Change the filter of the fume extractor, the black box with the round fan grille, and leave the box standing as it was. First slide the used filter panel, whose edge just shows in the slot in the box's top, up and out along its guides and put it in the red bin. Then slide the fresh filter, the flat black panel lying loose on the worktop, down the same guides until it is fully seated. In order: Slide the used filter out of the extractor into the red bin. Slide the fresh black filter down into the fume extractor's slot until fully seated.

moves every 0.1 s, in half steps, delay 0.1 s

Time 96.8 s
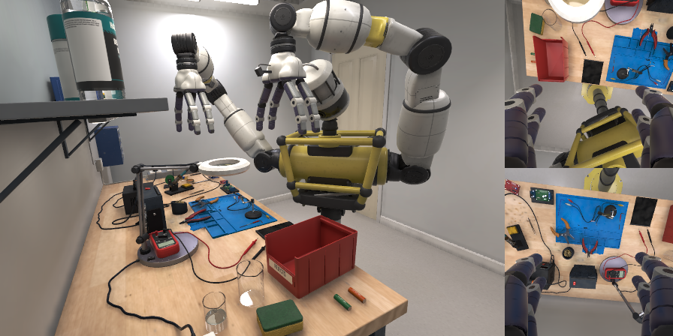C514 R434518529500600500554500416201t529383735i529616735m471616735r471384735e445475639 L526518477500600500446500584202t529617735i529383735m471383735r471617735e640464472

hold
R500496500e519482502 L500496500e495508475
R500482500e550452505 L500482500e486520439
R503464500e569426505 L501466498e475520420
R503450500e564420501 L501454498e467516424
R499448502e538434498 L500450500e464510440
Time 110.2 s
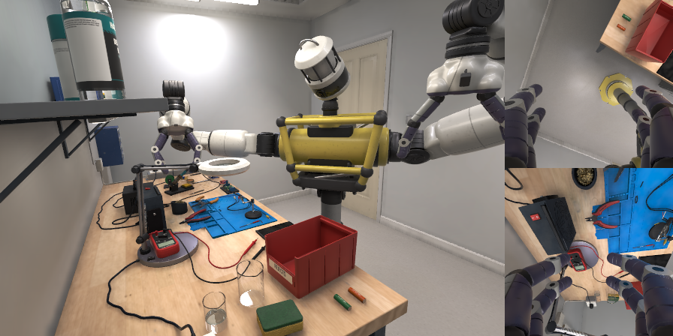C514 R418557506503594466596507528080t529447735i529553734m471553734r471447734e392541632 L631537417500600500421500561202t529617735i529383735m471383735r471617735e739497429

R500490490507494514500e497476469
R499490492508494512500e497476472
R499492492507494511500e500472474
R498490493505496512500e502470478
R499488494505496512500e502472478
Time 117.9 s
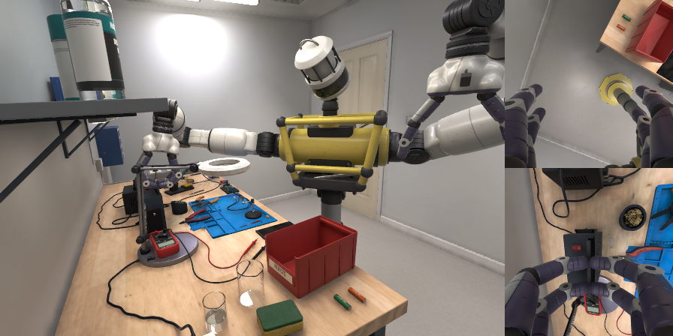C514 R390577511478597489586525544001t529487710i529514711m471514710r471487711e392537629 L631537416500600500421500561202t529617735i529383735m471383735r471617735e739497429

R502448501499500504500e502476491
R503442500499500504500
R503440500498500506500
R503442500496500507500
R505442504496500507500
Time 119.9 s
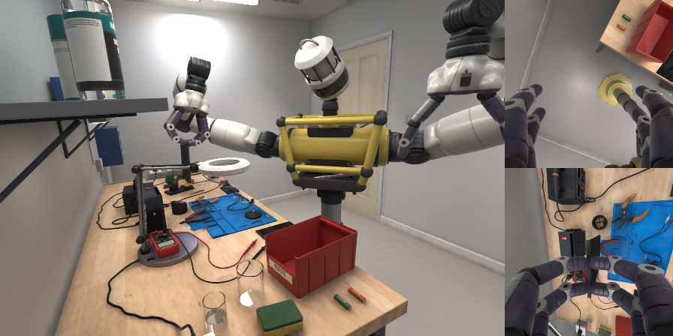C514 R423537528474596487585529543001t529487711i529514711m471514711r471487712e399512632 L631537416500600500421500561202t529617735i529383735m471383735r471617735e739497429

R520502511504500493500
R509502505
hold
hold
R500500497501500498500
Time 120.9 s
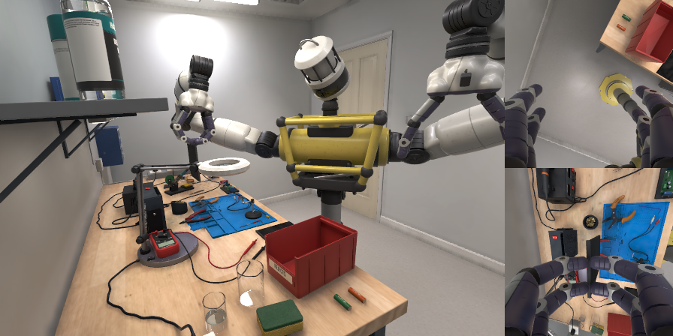C514 R430537529479597489586524546001t529487711i529514711m471514711r471487712e399510631 L631537416500600500421500561202t529617735i529383735m471383735r471617735e739497429

R571502460497474500500e509466474
R584500455496470502500e509462464
R592502451496466502500e509462458
R593502450496466499500e511462455
R590502450496466499500e511466455
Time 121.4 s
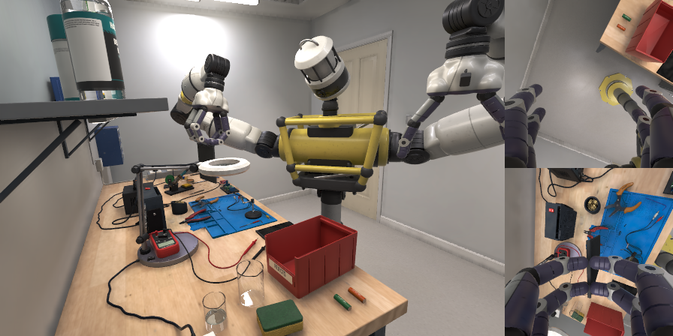C514 R449537519479596482572528564001t529487711i529513711m471514711r471487712e402500622 L631537417500600500421500561202t529617735i529383735m471383735r471617735e739497429

R590502450494466498500e511468452
R593504450494464498500e512470451
R592502449494464498500e515472447
R592502449495466496500e516474446
R593502447495466496500e517474442
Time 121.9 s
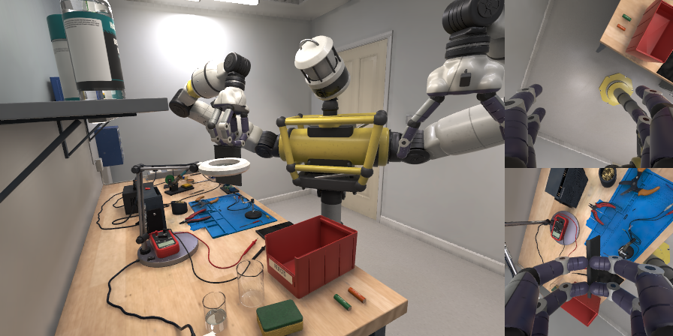C514 R474538505483595474548531582001t529487711i529513711m471514711r471487712e406489607 L631537416501600500421500561202t529617735i529383735m471383735r471617735e739497429

R593504447494464498500e518476440
R591502446494464498500e520480438
R584504442494466498500e518486437
R575506435495466496500e515494435
R564508423494466495500e511504434
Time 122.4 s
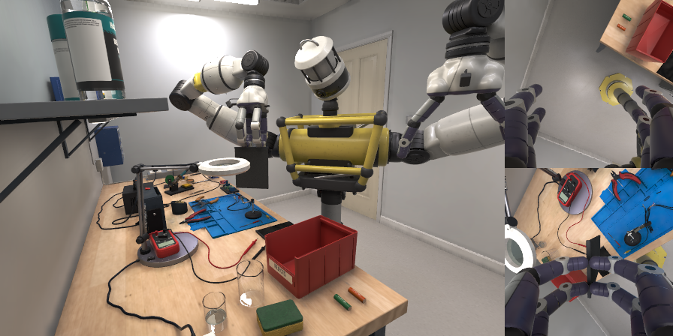C514 R498539490491594468520533592001t529487711i529513711m471514711r471487712e413480588 L631537417501600500421500561202t529617735i529383735m471383735r471617735e739497429

R553510414494466495500e508514431
R544514406493466496500e506520430
R540514401493468496500e508524431
R540514401493468496500e509526432
R540512401493468496500e510528431
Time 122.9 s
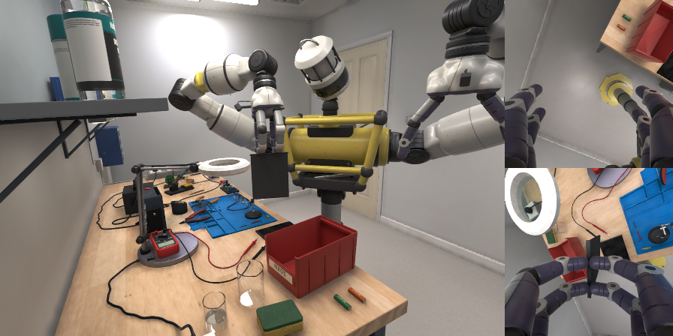C514 R513542467502594466492534594001t529487711i529513711m471514711r471487712e418482567 L631537416500600500421500561202t529617735i529383735m471383735r471617735e739497429

R539512402493470496500e512528432
R539514402491470495500e515532432
R539514402490470497500e516534433
R538514404491470498500t500504497m500495497e521532434
R533510416491476498500
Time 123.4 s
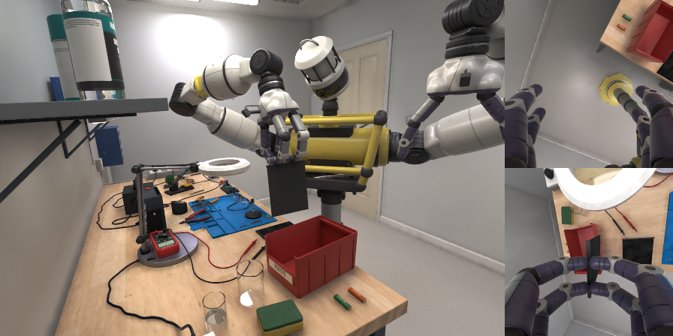C514 R524546442514593466466537586001t529487711i529513711m471514711r471487712e424489546 L631537416500600500421500561202t529617735i529383735m471383735r471617735e739497429

R527508429493482496500
R519504448494488498500
R511502465
R507500479493500499500
R502498488
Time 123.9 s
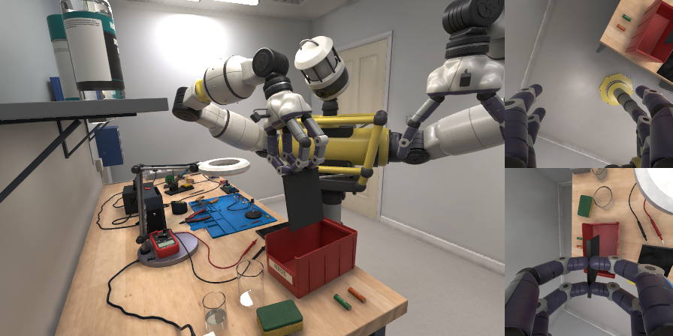C514 R531548425521592468453539579001t529487710i529514711m471514711r471487712e430494533 L631537416500600500421500561202t529617735i529383735m471383735r471617735e739497429

R499498494
hold
R501500498
R500500500
hold
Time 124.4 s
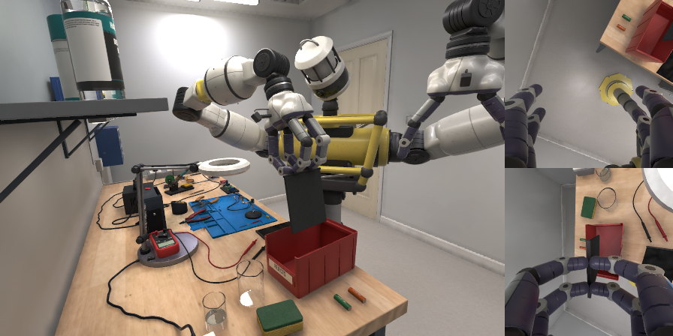C514 R532547424521591465453541579001t529487710i529514711m471514711r471487712e430494533 L631537416500600500421500561202t529617735i529383735m471383735r471617735e739497429

R503502500
R507506501
R516516500
R523526498500498500500
R529540496
R531552494
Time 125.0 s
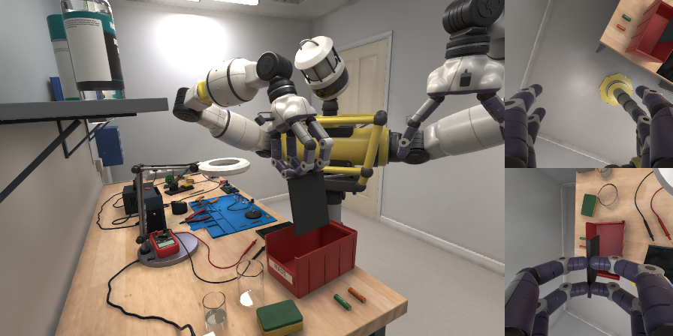C514 R534550424521591465453541578001t529487710i529514711m471514711r471487712e431495531 L631537416500600500421500561202t529617735i529383735m471383735r471617735e739497429

R525562492e505516481
R517572488e502522481
R513576487e500528482
R509582486e497534482
R507572488
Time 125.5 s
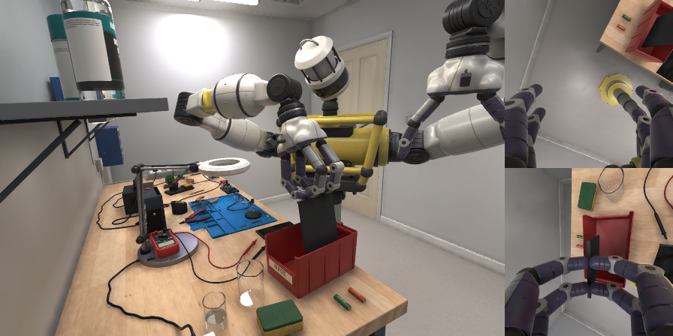C514 R541568421521592465453540578001t529487710i529514711m471514711r471487712e433500525 L631537416500600500421500561202t529617735i529383735m471383735r471617735e739497429

R504562493
R500546497500500500500
R496536505502500501500
R491526514503500503500
R488516521507500504500
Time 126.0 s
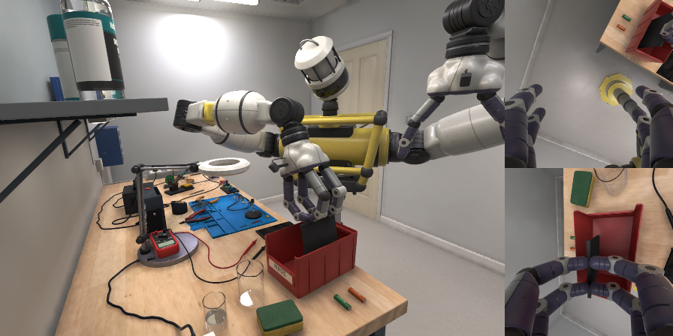C514 R542583419521592466452540578001t529487710i529514711m471514711r471487712e432506522 L631537416500600500421500561202t529617735i529383735m471383735r471617735e739497429

R484516526511500506500
R484520526512500507500
R483518530512500507500
R483516530512500507500
R483514527512500507500
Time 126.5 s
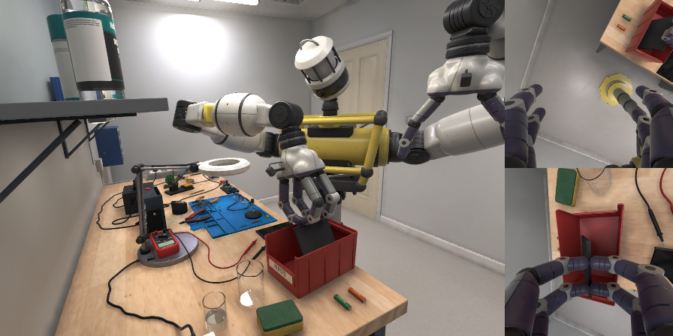C514 R538588426516595473451531581001t529488709i529514711m471515711r471488711e432506523 L631537416500600500421500561202t529617735i529383735m471383735r471617735e739497429

R484516523512500507500
R488514518511500506500t500502499i500493495m500492495r500505498
R493510512506500505500
R498504506505500504500e508490496
Re507490498
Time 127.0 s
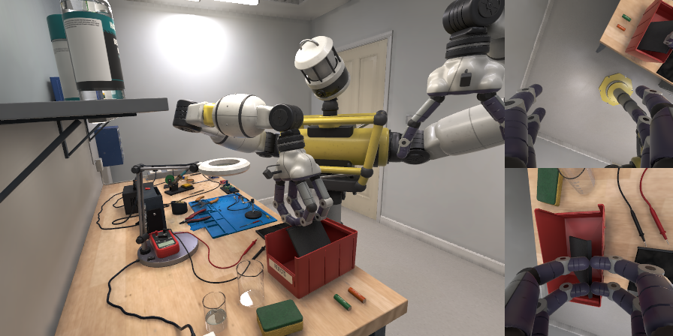C514 R534592432512597481449522583000t529489708i529515712m471515712r471489709e432506522 L631537416500600500421500561202t529617735i529383735m471383735r471617735e739497429

hold
R499500502t500501501m500492495r500503500
hold
R500500500
Rt500501500i500494496m500493496
Rt500501500i500498499m500498499r500501500
Rt500499500i500501500m500501500r500499500
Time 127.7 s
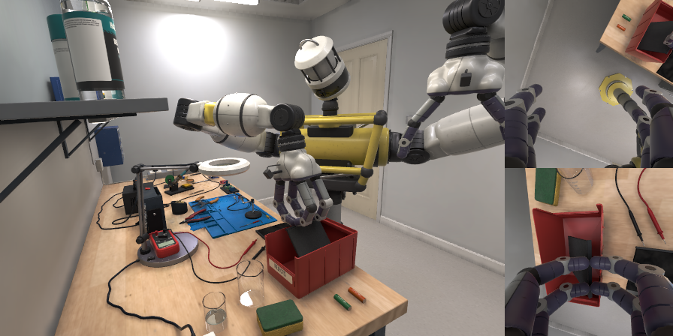C514 R533592433511598482449521584000t529489709i529515712m471515712r471489710e433505522 L631537416500600500421500561202t529617735i529383735m471383735r471617735e739497429

Rt500496500i500503500m500504500r500497500
Rt500494500i500506500m500506500r500494500
Rt500494500i500506499m500505499r500492500
Rt500495501i500503499m500502499
Rr500497501
hold
